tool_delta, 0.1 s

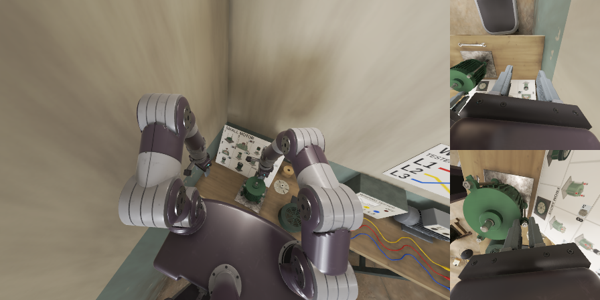R 205 797 369, 0 100 0, 16 0 99, 18. L -112 688 345, 0 100 0, -78 0 62, 50. Base. Camera 986, 0 83 56, 100 0 0

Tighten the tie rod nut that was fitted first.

R500500500500500500506 L500500500 B500500500
